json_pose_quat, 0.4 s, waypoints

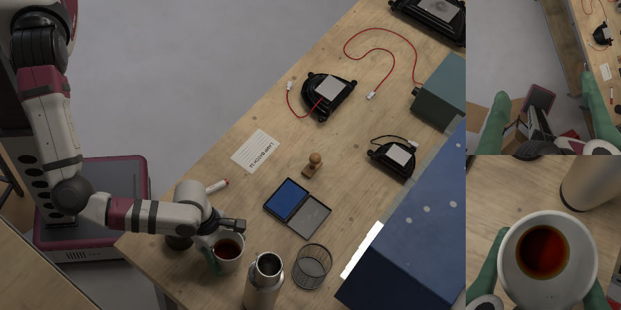R 451 -519 44, 39 -29 -87, -59 -81 0, 87. L 260 283 512, 43 3 -90, 61 -74 27, 100. Camera 360 -981 1301, 9 50 -86, 99 -10 5
{"right": {"position": [0.451, -0.519, 0.044], "rotation": [0.079, 0.920, -0.301, 0.240], "gripper": 0.087}, "left": {"position": [0.260, 0.283, 0.512], "rotation": [0.067, 0.909, 0.351, 0.213], "gripper": 0.100}}

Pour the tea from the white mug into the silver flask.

{"right": {"position": [0.451, -0.518, 0.052], "rotation": [0.080, 0.919, -0.303, 0.239], "gripper": 0.078}, "left": {"position": [0.259, 0.284, 0.512]}}
